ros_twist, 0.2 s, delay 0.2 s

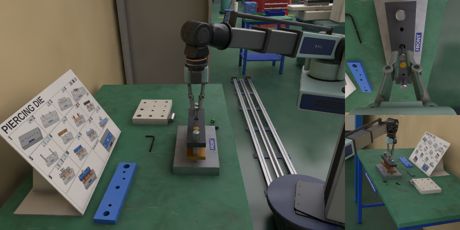R 455 592 168, 0 0 -100, -94 -34 0, 13. Base. Camera 175 1352 556, 39 -80 -46, -91 -42 -4

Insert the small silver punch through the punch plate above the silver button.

twist: {linear: {x: 0.000, y: 0.000, z: -0.021}, angular: {x: 0.00, y: 0.00, z: 0.00}}
gripper: {position: 0.008}
cmd_vel: {linear: {x: 0.000, y: 0.000}, angular: {z: 0.00}}
